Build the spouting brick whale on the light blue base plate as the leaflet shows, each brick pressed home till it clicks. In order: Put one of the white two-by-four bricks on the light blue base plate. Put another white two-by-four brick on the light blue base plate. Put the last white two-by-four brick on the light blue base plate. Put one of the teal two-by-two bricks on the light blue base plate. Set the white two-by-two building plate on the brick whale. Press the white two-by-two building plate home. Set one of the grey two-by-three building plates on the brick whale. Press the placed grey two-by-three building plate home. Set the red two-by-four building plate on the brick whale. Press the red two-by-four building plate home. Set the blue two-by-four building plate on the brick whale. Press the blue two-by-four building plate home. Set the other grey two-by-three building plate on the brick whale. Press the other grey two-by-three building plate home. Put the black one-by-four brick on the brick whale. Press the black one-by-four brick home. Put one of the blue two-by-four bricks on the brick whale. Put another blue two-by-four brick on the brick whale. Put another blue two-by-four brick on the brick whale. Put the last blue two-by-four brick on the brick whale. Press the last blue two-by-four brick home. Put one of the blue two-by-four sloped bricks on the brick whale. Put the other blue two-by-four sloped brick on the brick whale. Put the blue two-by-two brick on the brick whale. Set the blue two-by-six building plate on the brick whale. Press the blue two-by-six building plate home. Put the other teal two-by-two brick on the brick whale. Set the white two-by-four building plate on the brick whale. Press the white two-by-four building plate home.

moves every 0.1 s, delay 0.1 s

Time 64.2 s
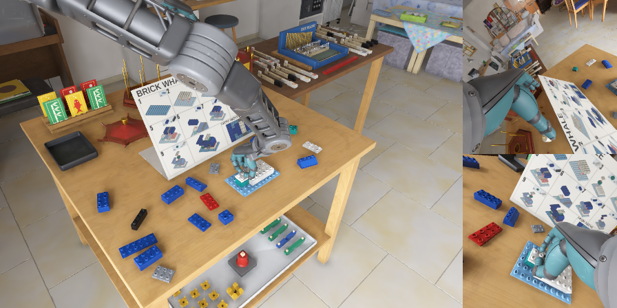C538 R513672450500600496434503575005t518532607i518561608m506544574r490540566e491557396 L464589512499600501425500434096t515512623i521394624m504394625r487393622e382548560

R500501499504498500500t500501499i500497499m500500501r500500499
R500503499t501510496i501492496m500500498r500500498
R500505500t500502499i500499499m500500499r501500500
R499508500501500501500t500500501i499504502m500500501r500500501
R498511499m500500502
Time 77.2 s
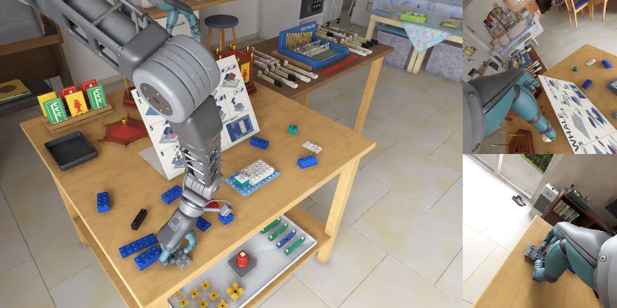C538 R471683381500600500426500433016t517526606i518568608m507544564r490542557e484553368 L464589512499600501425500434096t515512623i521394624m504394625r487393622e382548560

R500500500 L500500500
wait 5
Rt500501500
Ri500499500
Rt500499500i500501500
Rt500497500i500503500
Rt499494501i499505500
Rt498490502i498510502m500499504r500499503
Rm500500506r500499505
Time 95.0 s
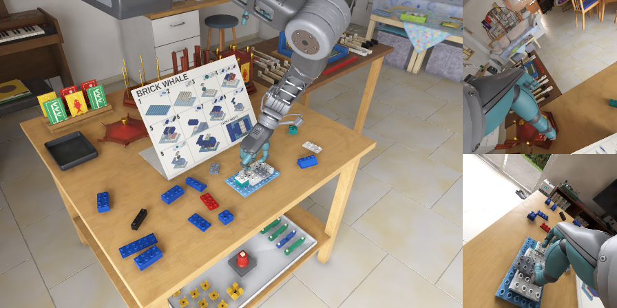C538 R520668454500600500425500434026t516519607i516576608m506544574r490540566e545550422 L523589564499600500425500434096t515512623i521394624m504394625r487393622e440548612

R456500474500504500500t501499499
R457501474500504500500
R457502474500504500500
R457503475500504500500
R457505475500504500500
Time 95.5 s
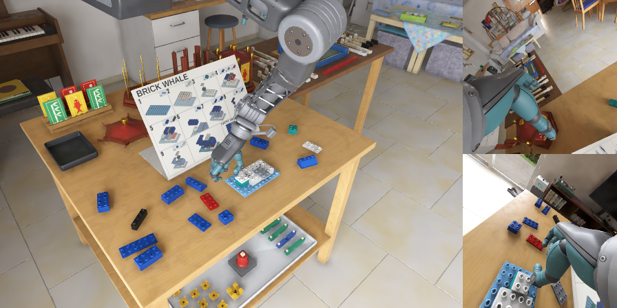C538 R499669441500600500420500440027t516518606i516577608m506544574r490540566e541549414 L523589564499600500425500434096t515512623i521394624m504394625r487393622e440548612

R464511479500503500500e496509500
R474517485500503500500
R487518493
R494515497
R499509499
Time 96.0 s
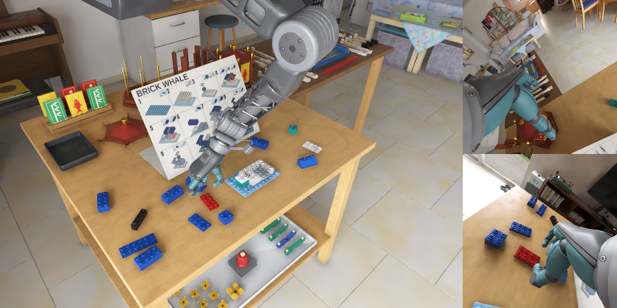C538 R485675433501600500418501443027t516518606i516577608m506544574r490540566e538553414 L523589564499600501425500434096t515512623i521394624m504394625r487393622e440549612

R500504500
hold
hold
R500508500
R500516500
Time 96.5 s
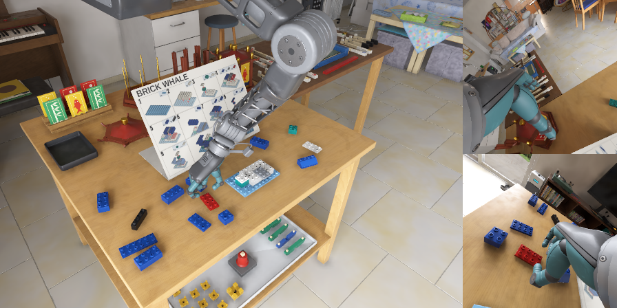C538 R485677433500600500418500443027t516518606i516577608m506544574r490540566e538555415 L523589564499600501425500434096t515512623i521394624m504394625r487393622e440549612

R499518501
R499514501
R500509500
R501506500
hold
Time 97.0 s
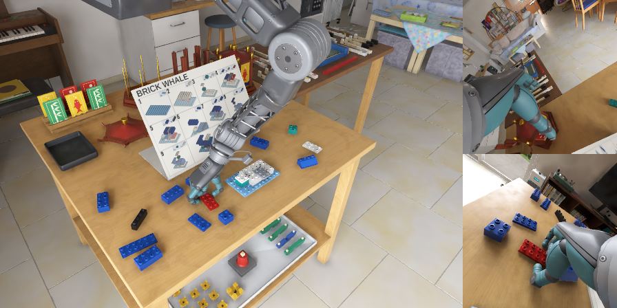C538 R485684433500600500418500443027t516518606i516577607m506544574r490540566e537560418 L523589564499600501425500434096t515512623i521394624m504394625r487393622e440549612

R501502500500500500500
Rt500499500
Ri500500501
hold
Rt500504500i500495500
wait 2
Rt501503500i501496501
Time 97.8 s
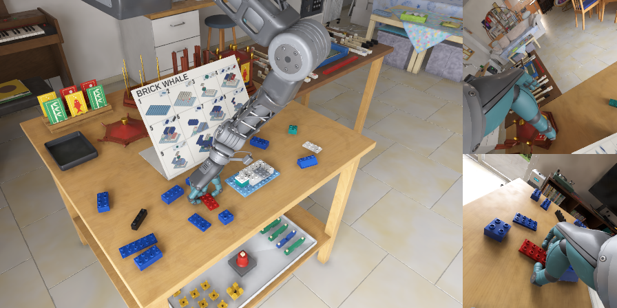C538 R485684433500600500418500443023t516520606i517573607m506544574r490540566e537561419 L523589564499600501425500434096t515512623i521394624m504394625r487393622e440549612

Ri501496501
Rt500501501i500496501
Rt499496501i500496501
R501502501i500496500
Ri501495500
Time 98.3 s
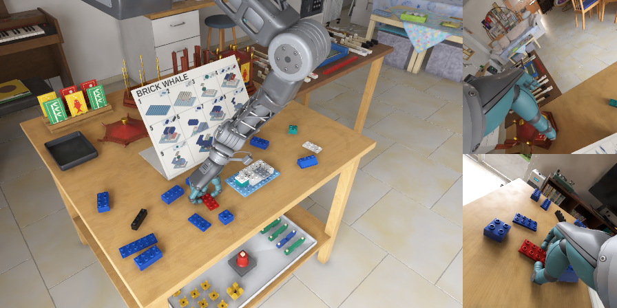C538 R485684432500600500418500443019t516521606i517567607m506544574r490540566e537561419 L523589564499600501425500434096t515512623i521394624m504394625r487393622e440549612

Rt500498500
Ri500498501
Rt501502500i500499500m500500499r500500499
Rt500504499i500498499m500500497r500500497
hold
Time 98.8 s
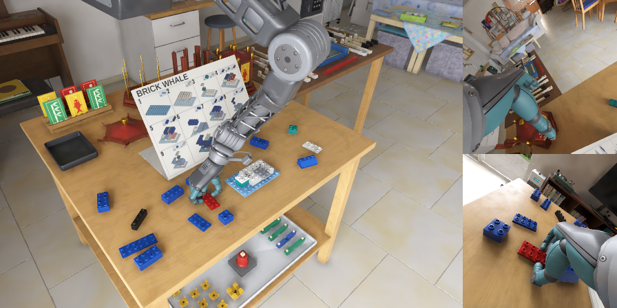C538 R485684433500600500418500443018t516521606i518564607m506544574r490541565e537561419 L523589564499600501425500434096t515512623i521394624m504394625r487393622e440549612

Rt500503499i500496499m500500497r500500497
Rt500502500m500500497r500500497
R500500501m500500497
R500497501m500500497r500500497
R500492501
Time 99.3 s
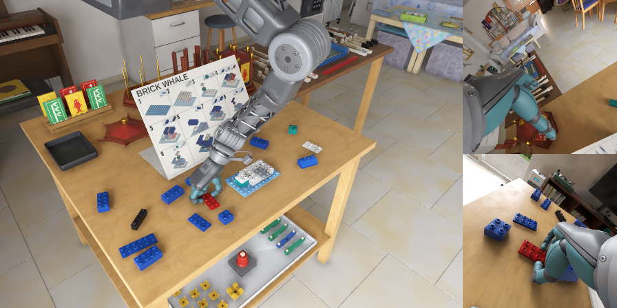C538 R485684433500600500418500443017t517523607i517565607m506544569r490541561e537561419 L523589564499600501425500434096t515512623i521394624m504394625r487393622e440549612

R501486500t500502499m500500497r500501498
R503477501
R505468503500499500500
R513467510500498499500m500501499r500501499
R525473520499498498500
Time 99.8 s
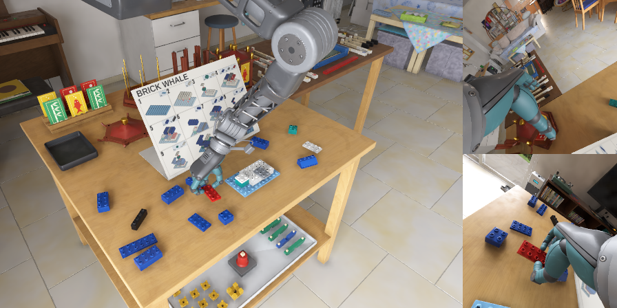C538 R486673434500600500418500443017t517523607i517565608m506544565r490542558e538554414 L523589564499600501425500434096t515512623i521394624m504394625r487393622e440549612

R534484529499497498500
R538493533499497498500e510498513
R539499533500496498500e511502518
R539501534500497498500
R539501534500497498500
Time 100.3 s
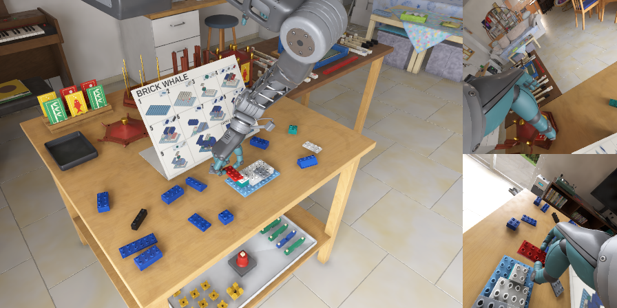C538 R503667448504600499421503438017t517523607i517565608m506545565r490542558e542550417 L523589564499600501425500434096t515512623i521394624m504394625r487393622e440549612

R539501533499497498500
R539501533499496497500
R539503533499496497500
R533507529500497498500
R523513520500498499500
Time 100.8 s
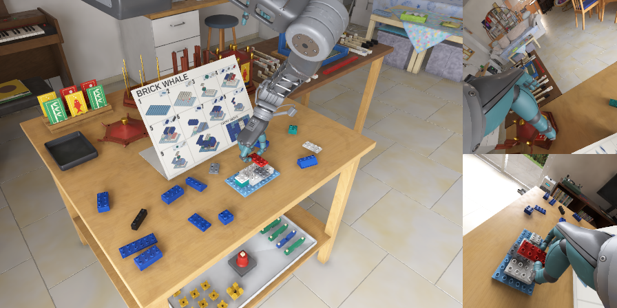C538 R523668465508600498425505434017t517523607i517565608m506545565r490542558e546553427 L523589564499600501425500434096t515512623i521394624m504394625r487393622e440549612

R513514510500499499500
R505510504
R501505501
hold
hold
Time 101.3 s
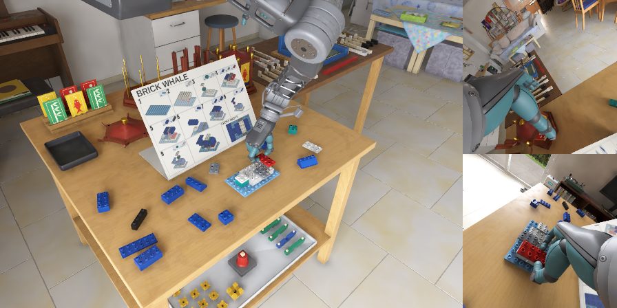C538 R528673469509600499426505433017t517523607i517565608m506545565r490542558e547557433 L523589564499600501425500434096t515512623i521394624m504394625r487393622e440549612

hold
R499503497503500499500
R497506496505500498500
R496507495505500498500
R497506497
R499504498t498502498
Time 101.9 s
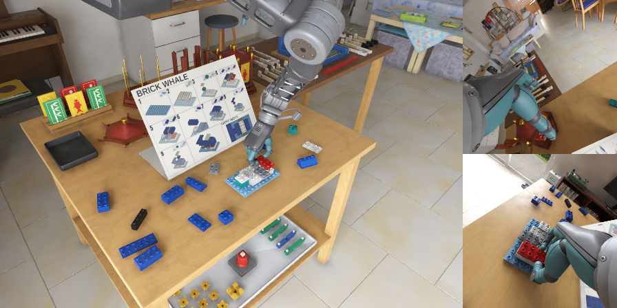C538 R527675468510599503426510433017t517523607i517565608m506545565r490542558e546556431 L523589564499600500425500434096t515512623i521394624m504394625r487393622e440549612

R499503499
R500502498
R500502498
R499502500
R498502501
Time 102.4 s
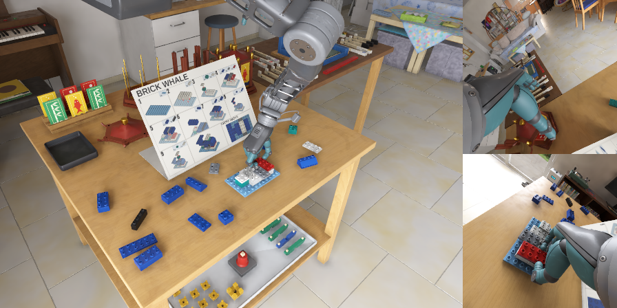C538 R527676467511599504426511433017t516522607i518565607m506545565r490542558e546557431 L523589564499600501425500434096t515512623i521394624m504394625r487393622e440549612

R499502501
R500502500500500500500
hold
hold
hold
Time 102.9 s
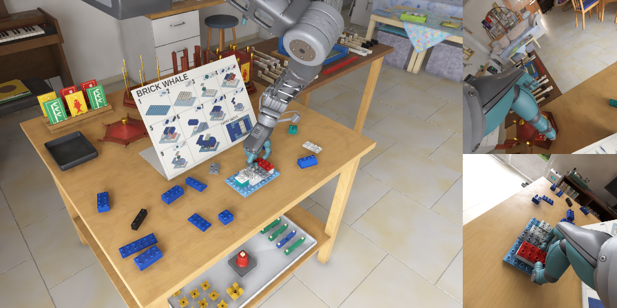C538 R527676467510599504426510433017t516522607i518565607m506545565r490542558e546557431 L523589564499600501425500434096t515512623i521394624m504394625r487393622e440549612

R500500501
R500499500
R500497500
R500496500
hold
R500498500
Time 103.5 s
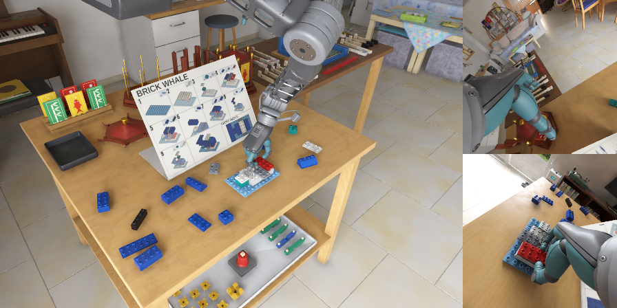C538 R527675467511599504426510433017t515523606i517565608m506545565r490542558e546556430 L523589564499600501425500434096t515512623i521394624m504394625r487393622e440549612

R500499500
hold
hold
R501501501498503500500
R501503501496506500500
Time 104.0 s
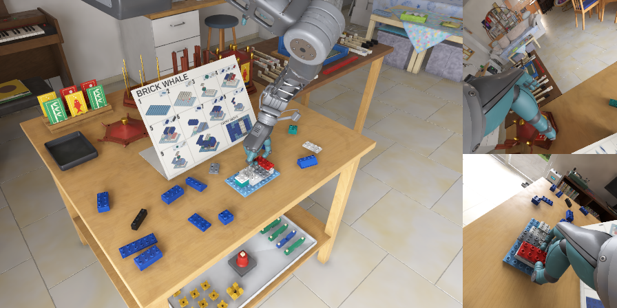C538 R527675467511599504426510433017t515523606i517565608m506545565r490542558e546556430 L523589564499600501425500434096t515512623i521394624m504394625r487393622e440549612

R500503500
R499503499
R500502498
Rt501502499
R499501500
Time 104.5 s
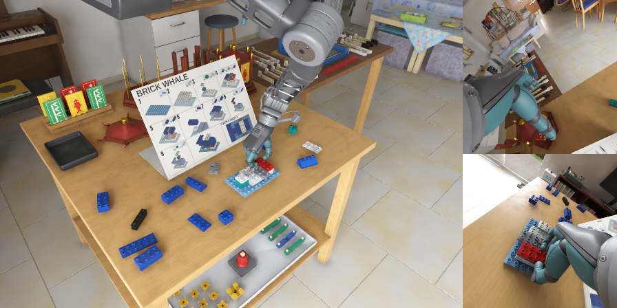C538 R527676467511599500423508437017t515523606i517565608m506545565r490542558e546557432 L523589564499600501425500434096t515512623i521394624m504394625r487393622e440549612

R498501502
R499501501
R500501499
R501501499e502498503
hold
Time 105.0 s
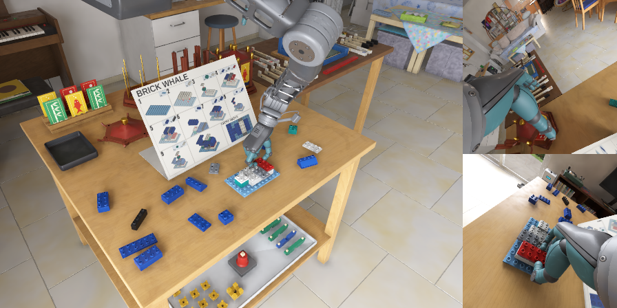C538 R527676467511599500423508437017t516523607i517565608m506545565r490542558e545558432 L523589564499600501425500434096t515512623i521394624m504394625r487393622e440549612

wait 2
R501500501i501497499
Rt500501500i500499500
Rt500499500i500501500
Rt499496500i499503500
R500500500t499494501i499505500
R500499500t500496500i499510500m500499504r500499504
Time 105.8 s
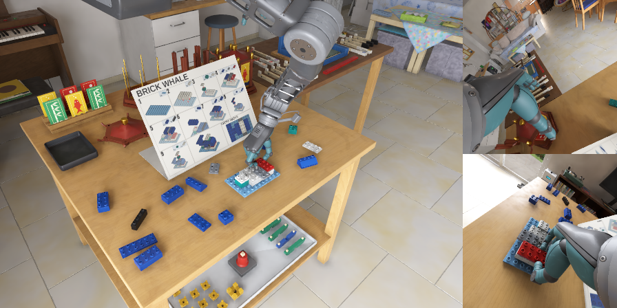C538 R527676467511599500423508437019t516522607i517567608m506545565r490542558e546557433 L523589564499600501425500434096t515512623i521394624m504394625r487393622e440549612

R500498500t500500499i499509500m500499507r500499505
R500496500i499505499m500499507r500498506
R500493500i500500499m500500505r500499504
R500491500i500498500m500500503r500499503
R500493500r500500502
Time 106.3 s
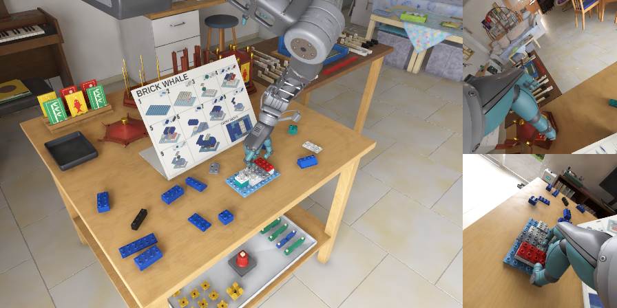C538 R527674467511599500423508437026t516519606i516576607m506543572r490540564e546556432 L523589564499600501425500434096t515512623i521394624m504394625r487393622e440548612

hold
hold
hold
R502500499500500501500t501511500i501488500
R503500498500499503500
R504500497500498504500t501509500i501489500
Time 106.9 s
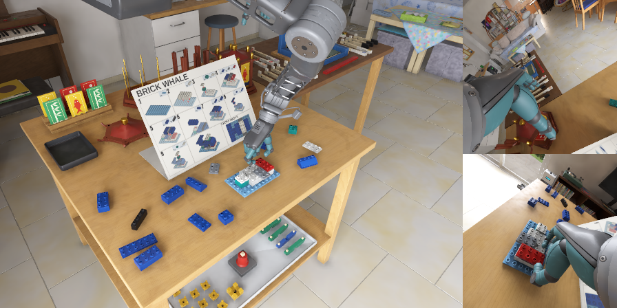C538 R527673467510599500423508437021t516521606i517572608m506544574r490540566e546555431 L523589564499600501425500434096t515512623i521394624m504394625r487393622e440548612

R504500497500498504500t501506500
R504500497500498504500t501503500i500499500
R504500496500499504500t500498499i501494498m500500499r500500499
R504500497500499504500t500498500i500499500m500500501r500500501
R504500497500498504500t500502499i501496499m499500500r500500499
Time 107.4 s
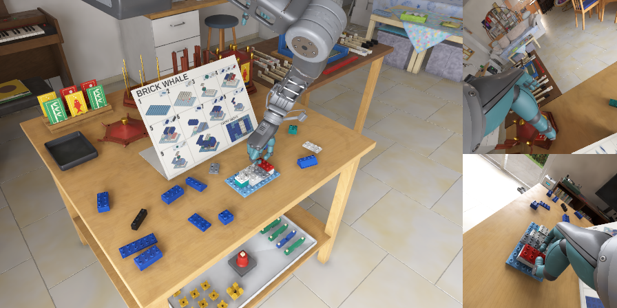C538 R529673466503600500424503435005t518532606i518561608m506543574r490540566e546555431 L523589564499600501425500434096t515512623i521394624m504394625r487393622e440548612

R502502498t501511496i502492496m500500498r500500497
R501505499t500501500i500499500m500501500r499500500
R500509499499500501500t500499502i499504502m500500501r500500501
R499512500498500502500r500500502
R499514499i499505502
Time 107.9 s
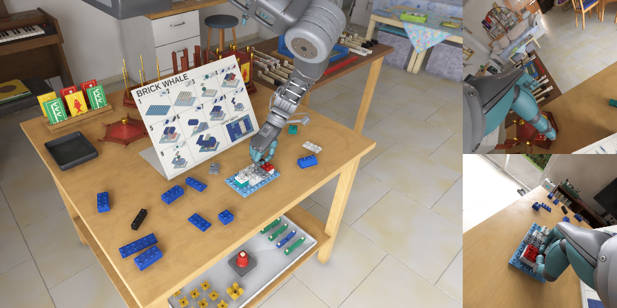C538 R530674465499600500426500433000t518535605i519556606m506544573r490540565e546556432 L523589564499600501425500434096t515512623i521394624m504394625r487393622e440548612

R498518497t500497502
R498517496t500497503i499505504
R497517496500500501500t500496505i498505506
R496516498499500503500t500499504i499503505
R494516500498500504500t501503502i500499503m500500497r500500498
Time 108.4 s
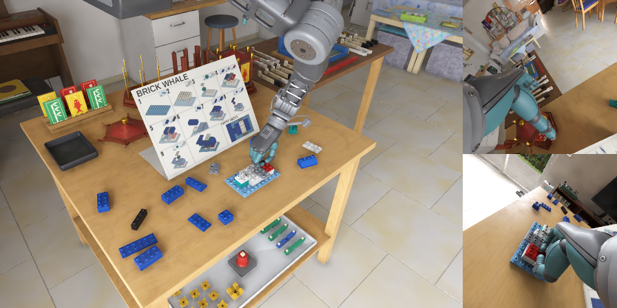C538 R530676465498600498425497433000t518536602i519558603m506543574r490540566e546558434 L523589564499600501425500434096t515512623i521394624m504394625r487393622e440548612

R493516500500500501500t501507500i500495501r500500497
R493514500502499499500t501509499i501492500m500500497
R495507499503500498500m500500497r500500497
R498498500503500498500t500504502i500495503m500500497r500500497
R501488500503500498500t500501502i500498503m500500497
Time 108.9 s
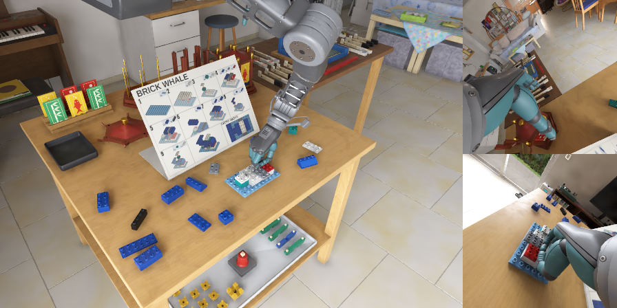C538 R529676465497600496426495433000t519542600i520555601m506543570r490540563e546559435 L523589564499600500425500434096t515512623i521394624m504394625r487393622e440549612

R502482501503500498500t500499502i500500503m500500497r500501497
R502485500502500498500t499491504i499507504m500500506r500500505
hold
Rt499494502
R500500500r500500502
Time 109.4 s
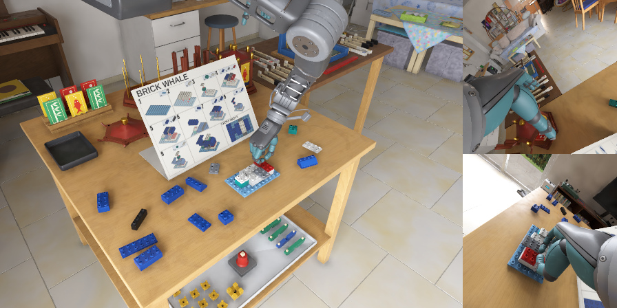C538 R530671465500600500426500433001t518535606i519559607m506543572r490540564e547554430 L523589564499600501425500434096t515512623i521394624m504394625r487393622e440548612

hold
R499498498t500492500i499508500 L500500500
R495492495500499500500t499484501i498516500
R489487487500497500500t498486501
R481488477500494500500t498491500
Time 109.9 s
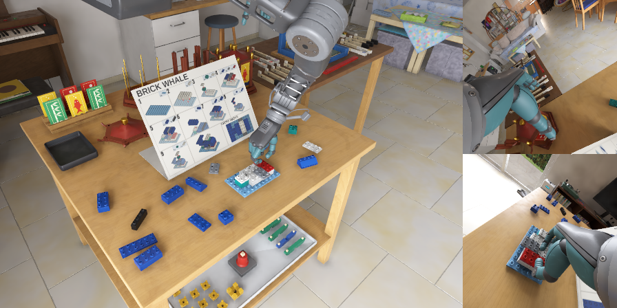C538 R529670464500600500426500433015t517526607i518569608m506543574r490540566e546553429 L523589564499600501425500434096t515512623i521394624m504394625r487393622e440548612

R475494469500492500500
R473498467500492500500t500499499
R475499470500493501500
R481500476t501500500
R487500484
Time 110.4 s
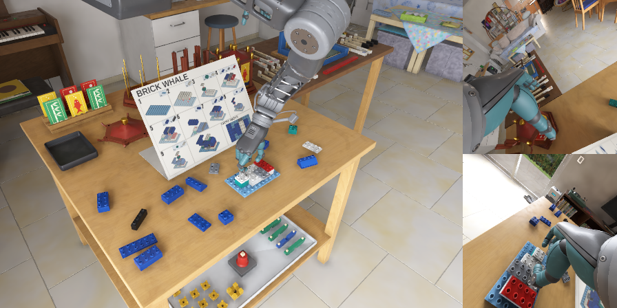C538 R518666450500600500434500425028t516517606i517577608m506543574r490540566e544549419 L523589564499600500425500434096t515512623i521394624m504394625r487393622e440548612

R493500492
hold
hold
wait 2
B498500500
B490500500
